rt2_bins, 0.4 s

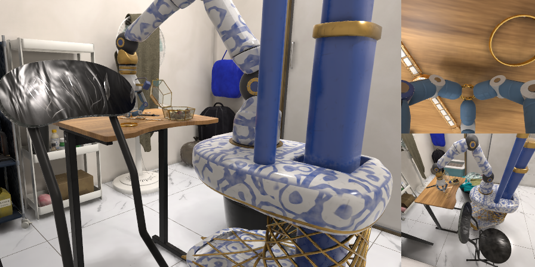R 486 158 707, 0 0 -100, 37 93 0, 15, tips 0 -17 132, 13 8 132, -13 7 132. Base. Camera -406 757 875, 66 -72 -21, -74 -68 2

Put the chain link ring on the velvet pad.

0 80 91 154 137 127 108 254 128 128 128 128 128 128 128 128 128 128 128 128
